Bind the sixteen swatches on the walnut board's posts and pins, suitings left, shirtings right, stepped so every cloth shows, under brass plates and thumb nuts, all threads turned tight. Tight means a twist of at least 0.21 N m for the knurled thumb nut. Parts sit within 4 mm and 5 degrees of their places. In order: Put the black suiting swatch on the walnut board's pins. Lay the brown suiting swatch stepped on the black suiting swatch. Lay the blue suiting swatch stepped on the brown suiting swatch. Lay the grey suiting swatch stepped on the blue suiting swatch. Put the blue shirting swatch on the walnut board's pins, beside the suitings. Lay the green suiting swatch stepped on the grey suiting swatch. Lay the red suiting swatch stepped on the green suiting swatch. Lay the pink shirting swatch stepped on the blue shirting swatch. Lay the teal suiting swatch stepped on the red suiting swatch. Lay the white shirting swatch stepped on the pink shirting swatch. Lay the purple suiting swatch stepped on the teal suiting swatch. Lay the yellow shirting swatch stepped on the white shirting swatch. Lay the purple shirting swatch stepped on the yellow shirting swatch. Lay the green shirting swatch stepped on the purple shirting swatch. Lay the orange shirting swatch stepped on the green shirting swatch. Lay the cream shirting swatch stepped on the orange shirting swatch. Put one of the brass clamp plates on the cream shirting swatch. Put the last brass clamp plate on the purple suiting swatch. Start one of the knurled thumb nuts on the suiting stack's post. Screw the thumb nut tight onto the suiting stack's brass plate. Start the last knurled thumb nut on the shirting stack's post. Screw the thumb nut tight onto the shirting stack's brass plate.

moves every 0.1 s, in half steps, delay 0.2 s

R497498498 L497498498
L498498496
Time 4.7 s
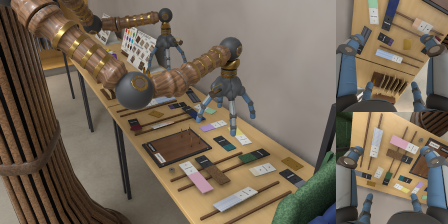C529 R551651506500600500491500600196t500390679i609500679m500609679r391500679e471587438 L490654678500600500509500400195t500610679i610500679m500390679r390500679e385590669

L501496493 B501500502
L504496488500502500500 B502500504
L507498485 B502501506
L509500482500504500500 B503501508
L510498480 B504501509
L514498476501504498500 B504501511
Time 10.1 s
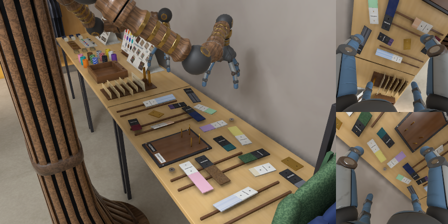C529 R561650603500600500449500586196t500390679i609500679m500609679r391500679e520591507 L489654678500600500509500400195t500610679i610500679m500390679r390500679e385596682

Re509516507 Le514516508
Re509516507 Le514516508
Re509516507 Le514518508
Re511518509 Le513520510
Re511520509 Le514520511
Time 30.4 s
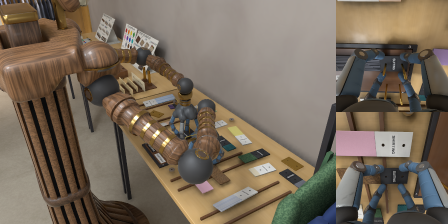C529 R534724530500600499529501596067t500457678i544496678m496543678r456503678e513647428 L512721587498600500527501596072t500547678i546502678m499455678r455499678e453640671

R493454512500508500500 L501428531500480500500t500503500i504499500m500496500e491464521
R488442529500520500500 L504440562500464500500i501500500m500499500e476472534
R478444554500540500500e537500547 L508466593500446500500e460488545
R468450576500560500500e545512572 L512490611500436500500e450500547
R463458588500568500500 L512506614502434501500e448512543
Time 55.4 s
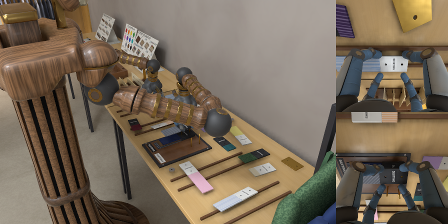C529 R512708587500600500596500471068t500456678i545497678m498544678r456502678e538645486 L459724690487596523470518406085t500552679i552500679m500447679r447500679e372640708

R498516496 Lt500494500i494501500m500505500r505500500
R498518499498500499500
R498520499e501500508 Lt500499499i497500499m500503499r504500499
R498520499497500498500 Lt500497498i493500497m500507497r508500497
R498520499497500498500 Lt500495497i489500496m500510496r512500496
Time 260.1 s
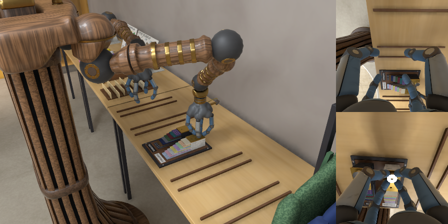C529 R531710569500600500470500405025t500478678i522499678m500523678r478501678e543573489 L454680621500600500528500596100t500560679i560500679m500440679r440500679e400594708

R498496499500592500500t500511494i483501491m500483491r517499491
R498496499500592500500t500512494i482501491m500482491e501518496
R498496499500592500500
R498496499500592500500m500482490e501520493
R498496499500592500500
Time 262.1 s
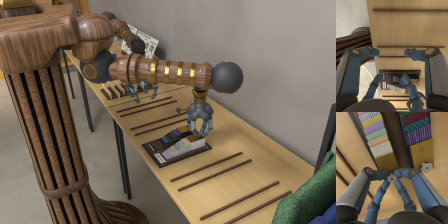C529 R531710569500600500560500580024t500478678i522500679m500522678r478500678e542595475 L454680621500600500528500596100t500560679i560500679m500440679r440500679e399594708

R497496500500592500500e495532491
R498498499500592500500
R498498499500590500500e493532492
R498496499500590500500
R497496500500592497500e492536494
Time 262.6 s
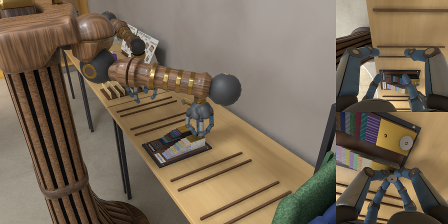C529 R531710569500600500600500494024t500478678i522500679m500522678r478500678e540603471 L454680621500600500528500596100t500560679i560500679m500440679r440500679e400594708

R497496500500592497500e492534494
R498496499500592500500
R498496499500586500500e489538494
R498498499500552500500
Rt500512493i484501491m501482490r517499490
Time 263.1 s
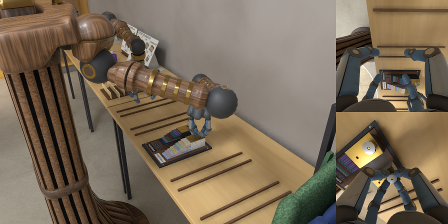C529 R531710569500600500565500424024t500478678i522500679m500522678r478500678e538614468 L454680621500600500528500596100t500560679i560500679m500440679r440500679e400594708

hold
hold
Rt500506497i492500496m501491496r509500496
R498496499500496500500t500500501i500499500m501500500r500501500
R498496499500490500500t500499500i501499500m500501500r499500500
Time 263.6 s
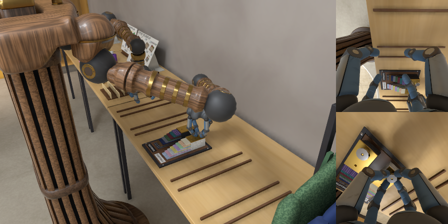C529 R531710569500600500546500411024t500478678i522500678m500522678r478500678e537616467 L454680621500600500528500596100t500560679i560500679m500440679r440500679e400594708

R497498500500482500500t500499500i501500500m500502500r499501500
R497498500500454500500t500498499i502500499m500502499r499501499e510474510
R498498499501424498500t500497500i503500500m500503500r498500500
R498498499501410498500t500495500i506500500m500505500r494500500e512462514
R497498498500408500500t500496500
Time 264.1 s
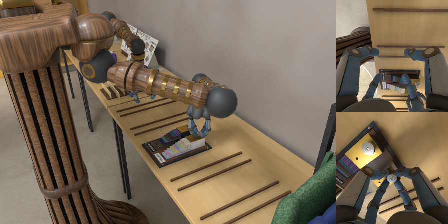C529 R531710569500600500569500428029t500476678i524500678m500524678r476500678e538613468 L454680621500600500528500596100t500560679i560500679m500440679r440500679e400594708

R498498499500408500500t500497500e509468517
R498498499500408500500
R498498499500408500500e509464517
R498498499500408500500
R497498500500408500500
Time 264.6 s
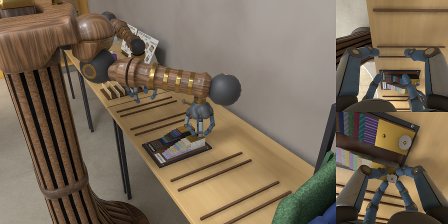C529 R531710569500600500600500509039t500471679i529500679m500529679r471500678e540603471 L454680621500600500528500596100t500560679i560500679m500440679r440500679e400594708

R498498499500410500500e505474519
R498498499500410500500
R498498499500408500500e505470519
R498498499500408500500
R497498500500408500500e504478518
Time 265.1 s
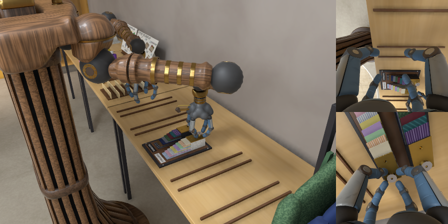C529 R531710569501600500563499578039t500471679i529500679m500529679r470500678e542595475 L454680621500600500528500596100t500560679i560500679m500440679r440500679e400594708

R498498499500408500500
R498498499500410500500e502478520
R498498499500410500500
R498498499500408500500e502480517
R498498499500408500500
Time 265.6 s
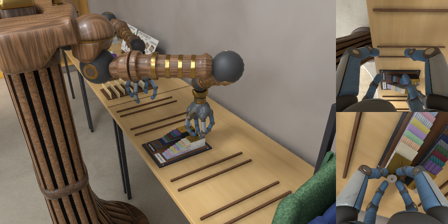C529 R531710569500600500470500595039t500471679i530500679m500529679r470500678e543587479 L454680621500600500528500596100t500560679i560500679m500440679r440500679e400594708

R498498499500408500500e502480517
R497500498500408500500
R498498499500410500500e501482518
R498498499500410500500
R497498500500408500500e501482518
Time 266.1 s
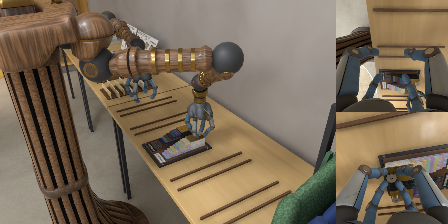C529 R530710568500600500407499536039t500471679i530500679m500529679r470500678e543581482 L454680621500600500528500596100t500560679i560500679m500440679r440500679e400594708

R498498499500408500500
R500498500500408500500
R498498499500408500500e500488513
R498498499501408498500
R498498499500410500500e500488513
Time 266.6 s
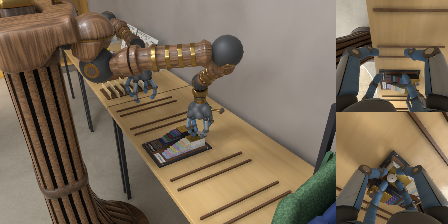C529 R531710569499600500413499450039t500471679i530500679m500529679r470500678e543577486 L454680621500600500528500596100t500560679i560500679m500440679r440500679e400594708

R498498499500410500500e499486517
R498498499500408500500
R497500498500414500500e500492510
R498498499502448501500
hold
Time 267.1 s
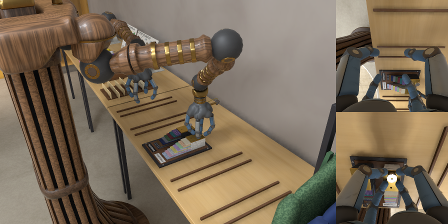C529 R531710569500600499484499401039t500471679i530500679m500529679r470500678e543572490 L454680621500600500528500596100t500560679i560500679m500440679r440500679e400594708

R498498499500498500500
hold
Rt500502500i498500500m500498500r502500500
R498500499500502500500t500508500i492500500m500492500r508500500
R498500499500504500500t500501499i498500499m500498499r502500499
R498498499500504500500t500505498i492500497m500492497r508500497
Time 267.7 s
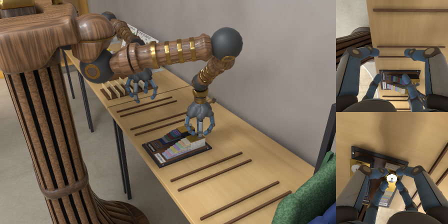C529 R531710569500600500499500400039t500471679i529500679m500529679r471500678e543571490 L454680621500600500528500596100t500560679i560500679m500440679r440500679e400594708

R498498499500506500500t500503500i497500500m500497500r503500500
R498498499500508500500t500502501
R498498499501516498500t500498501i502500501m500502501r497500501
R498500499501546498500t500502498i494500497m500494497r505500497e501508498
R498500499500578500500t500508495i488500493m500488493r512500493
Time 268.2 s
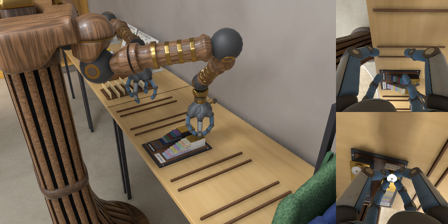C529 R531709569500600500493500400026t500477679i523500679m500523679r477500679e543572490 L454680621500600500528500596100t500560679i560500679m500440679r440500679e400594708

R498500499499590502500t500511494i483500491m500483491r517500491e502516494
R498498499498592499500i485501491
R497498500498592499500e502516494
R497498500500592500500
R498496499500592500500e501516493
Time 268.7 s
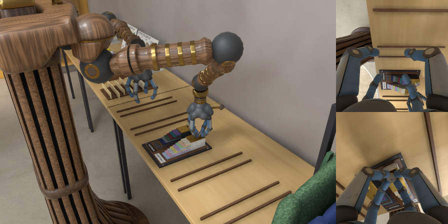C529 R531710568500600499432499427023t500478677i521500677m500521677r478500677e543574488 L454680621500600500528500596100t500560679i560500679m500440679r440500679e400594708

R498498499498592499500
R498498499498592499500e501518496
R498496499500592500500
R498498499500592500500e500522490
R498498499500592500500
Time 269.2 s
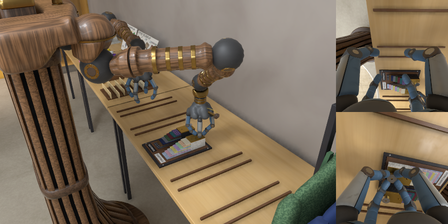C529 R531710569499600499401500516023t500478677i521500677m500521677r479500677e543579485 L454680621500600500528500596100t500560679i560500679m500440679r440500679e399594708

R498496499500592500500e500518490
R498498499498592499500
R498498499498592499500e500522490
R498496499500592500500
R498498499500590500500e500524490
